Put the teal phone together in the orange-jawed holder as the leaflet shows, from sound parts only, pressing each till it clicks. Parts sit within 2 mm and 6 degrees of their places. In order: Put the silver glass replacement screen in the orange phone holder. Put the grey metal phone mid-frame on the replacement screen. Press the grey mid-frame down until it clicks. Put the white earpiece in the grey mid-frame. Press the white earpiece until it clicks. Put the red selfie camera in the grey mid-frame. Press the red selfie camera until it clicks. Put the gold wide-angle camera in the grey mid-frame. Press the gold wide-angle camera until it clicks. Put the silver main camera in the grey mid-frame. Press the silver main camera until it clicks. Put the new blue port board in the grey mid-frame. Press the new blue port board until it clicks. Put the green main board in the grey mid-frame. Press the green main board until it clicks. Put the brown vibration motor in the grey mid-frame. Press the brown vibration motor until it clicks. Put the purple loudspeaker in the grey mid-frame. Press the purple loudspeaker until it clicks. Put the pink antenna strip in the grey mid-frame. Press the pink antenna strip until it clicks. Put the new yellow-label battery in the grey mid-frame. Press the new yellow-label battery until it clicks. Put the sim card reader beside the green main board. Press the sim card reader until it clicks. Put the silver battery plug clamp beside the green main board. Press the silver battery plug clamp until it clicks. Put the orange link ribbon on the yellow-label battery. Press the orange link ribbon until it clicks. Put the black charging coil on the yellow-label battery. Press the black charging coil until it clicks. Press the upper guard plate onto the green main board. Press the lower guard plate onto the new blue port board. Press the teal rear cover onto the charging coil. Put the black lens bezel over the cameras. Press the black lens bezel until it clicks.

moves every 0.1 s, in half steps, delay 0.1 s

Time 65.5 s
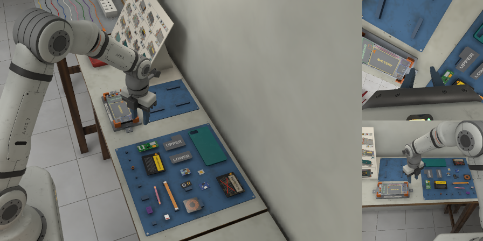C546 R470731476500600500584500445039e431611418

R571500417498460499500
R573500418498460499500
R573498418500462500500
R573500418500462500500
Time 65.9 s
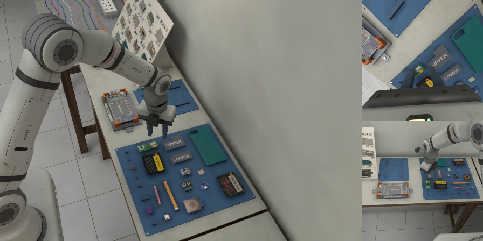C546 R488731456500600500597500476039e438609409

R573500418501460498500
R573500418499460497500
R573500418498462499500
R573500418500462500500
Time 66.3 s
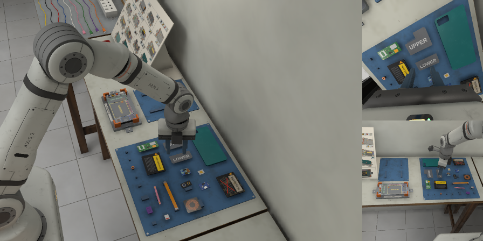C546 R503731438500600501600500504039e445610401

R572504420500460500500
R565512425500462500500
R556522438498468499500
R535526462498478499500
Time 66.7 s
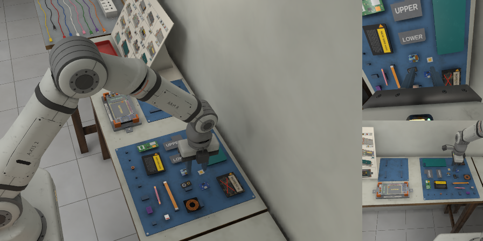C546 R518732421499600501595501532039e454613393

R515524483501488498500
R504514496501496498500
hold
hold
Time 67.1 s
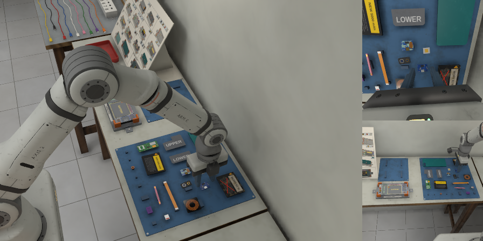C546 R524737415500600500591500542039e458616392

hold
hold
R498512499
R498522499500502500500
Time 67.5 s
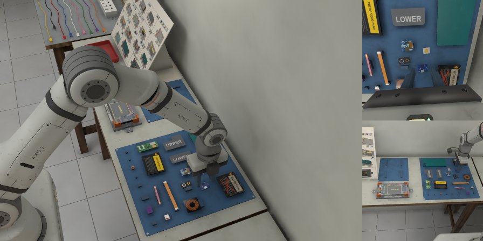C546 R524737415500600500591500542039e458616392

R500522500
R500514500
R500510500
R500506500
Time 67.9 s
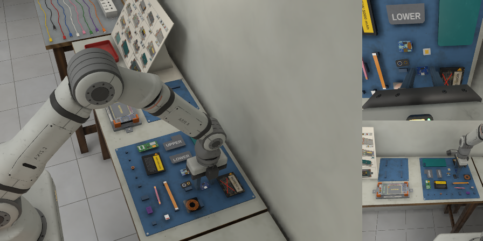C546 R523741415500600500591500541039e460618392

hold
R500502500500500500486
hold
hold
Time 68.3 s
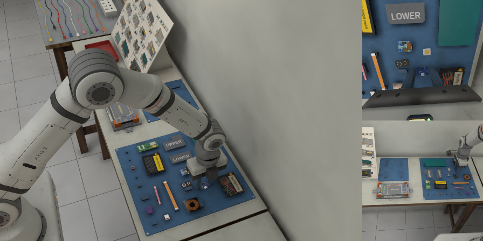C546 R524741415500600500591500541032e460619393

hold
hold
hold
R497484501
R493466505
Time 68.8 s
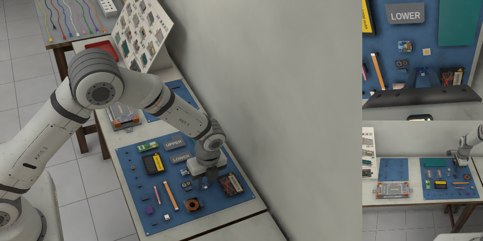C546 R524741415500600500591500542029e460618393

R478452522
R459452542
R441466560500502500500
R429482570
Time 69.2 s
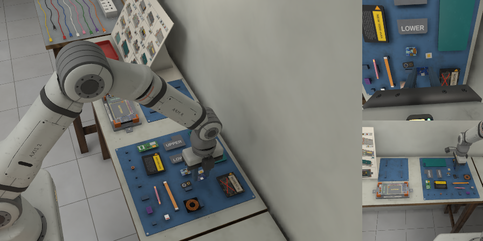C546 R520734419500600500591500541029e454613393

R427494573
R427498573
R427500575499502502500
R427500575
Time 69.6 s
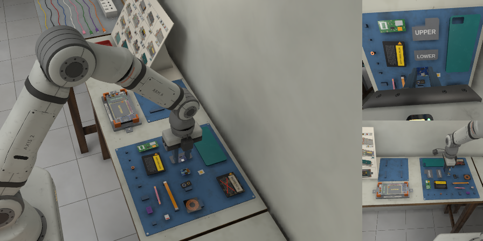C546 R506731433500600500591500541029e445609400

R425500574500502500500
R427498573
R427498573
R427500573502502501500
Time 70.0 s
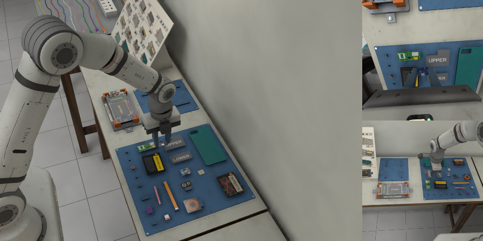C546 R490731450500600499592500539029e437608407

R425500574
R427500575
R427500575
R428502571499502502500
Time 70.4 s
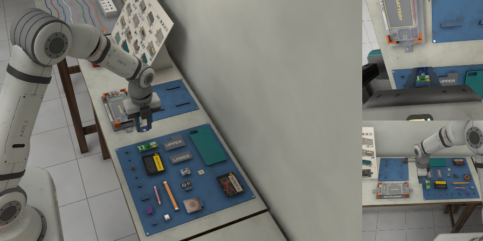C546 R474730466500600500592500538029e430608415

R434504565
R445508555
R466514537
R482516518
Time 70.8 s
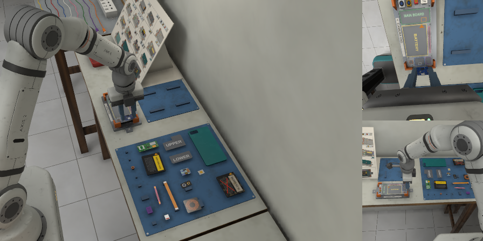C546 R458732482500600499593500538029e424611422

R495510506
hold
hold
hold
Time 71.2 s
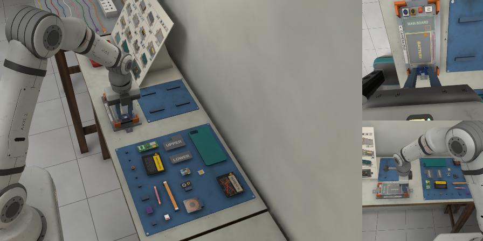C546 R456734484500600500593501538029e424612424

R500500500
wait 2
R500506500
R499512502
R499512502
R500508500
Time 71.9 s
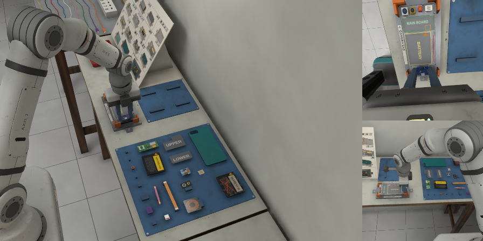C546 R456736484500600500593501538029e424613425

hold
R500502500501500498510
R500500500501500498505
hold
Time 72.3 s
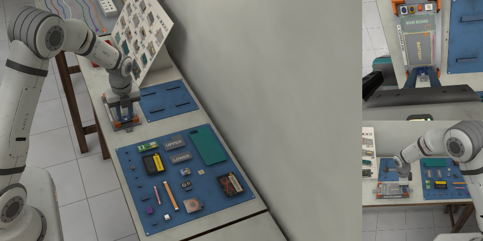C546 R456736484500600500593500538030e425613426

hold
hold
R500490500
R500482500500500500478
R500486500
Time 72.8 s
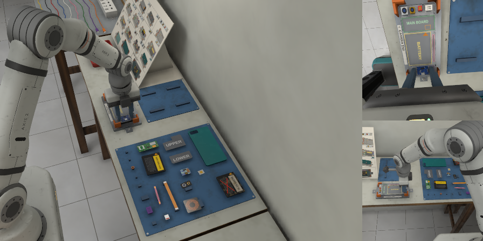C546 R456735484500600500593500538030e424613425

hold
R500500500
hold
R500504500
R500512500
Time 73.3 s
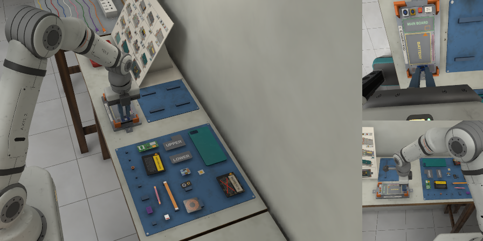C546 R456734484500600500593500538012e424612424

R500514500
R500512500
R500512500
R500516500
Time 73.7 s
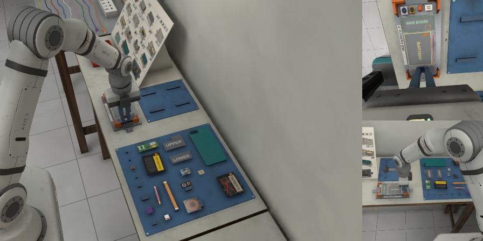C546 R456736484500600500593500538012e424613425

R500522500
R498526499
R498526499499500502500
hold
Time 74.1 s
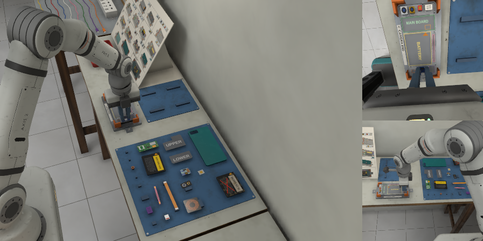C546 R456736484501600501593499538012e425613426

hold
R500510500
R500496500
R502482496
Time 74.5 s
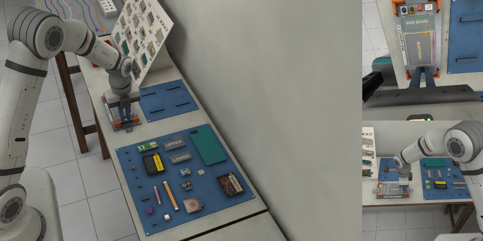C546 R456736484500600501593499538012e425613426

R507470490
R521472468
R539482444500500500540
R551490429500500500540
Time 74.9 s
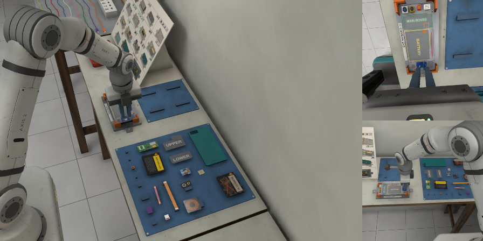C546 R458732481500600500593500538012e424610422

R555496422500498500540
R555500422500498500540
R555504422500498500540
R547512434498500499540
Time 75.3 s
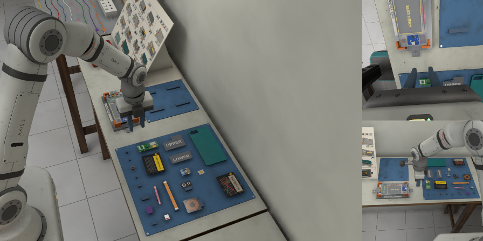C546 R469731465500600501592500538034e429607413

R537522449498500499533
R522524471
R510520485
hold
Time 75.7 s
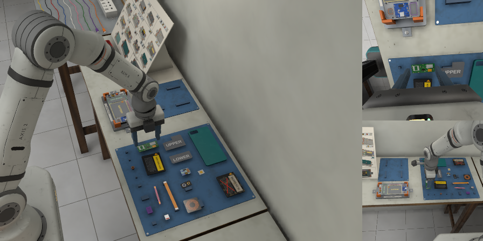C546 R477734454500600500592500539070e434607409

R500504500
hold
hold
hold
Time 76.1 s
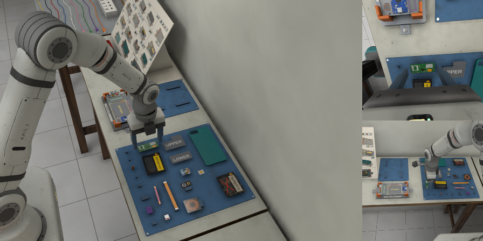C546 R478736454500600500592500539076e435608410

R498508499
R500516500
R500518500
R500512500
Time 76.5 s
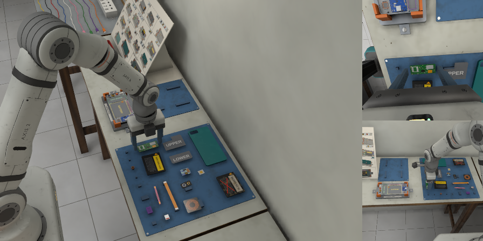C546 R477738454500600500592500539076e435609411

R500506500
R500504500
hold
hold
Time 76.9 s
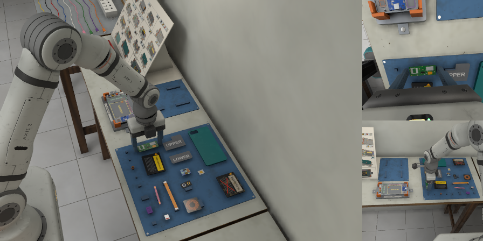C546 R478740454500600500592500539076e436610411

R500500500500500500489
hold
hold
hold
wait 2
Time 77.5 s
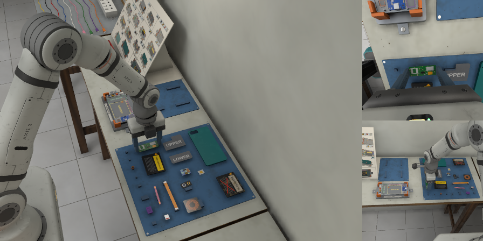C546 R478740454500600500592500539069e436610412

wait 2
R497482501
R494466508
R480458535
R467462562
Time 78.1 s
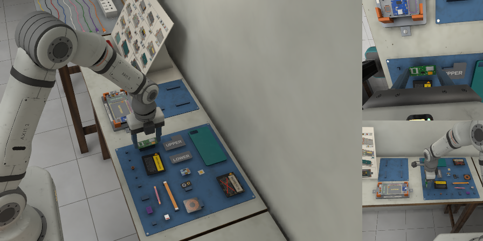C546 R477735455500600500592500539069e434608410

R455474580
R449488588500502500500
R447498592
R447500592
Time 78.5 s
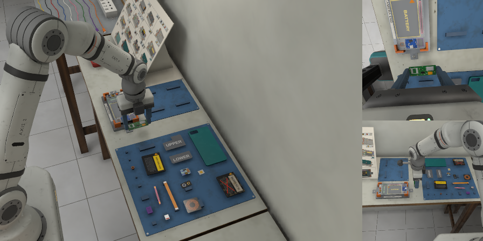C546 R467730472500600499593500538069e428608416

R448500590
R448500590
R449500593
R448500590
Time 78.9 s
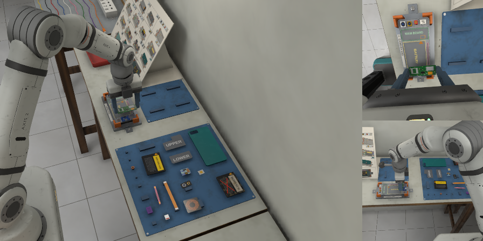C546 R456730492500600499593500538069e424613426

R452504581
R461510568502502501500
R476514544
R489516521
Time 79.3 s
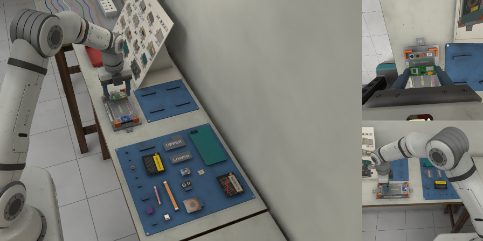C546 R446732508500600500593500537069e420620436

R496510507
hold
hold
hold
hold
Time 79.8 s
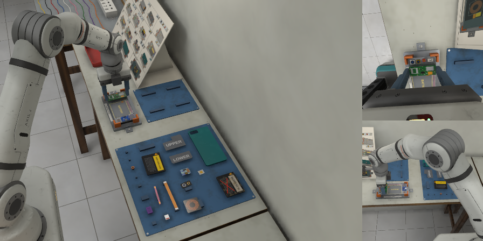C546 R445734510500600500593500537069e420622438

R500506500
R500512500
R500514500
R498510499
hold
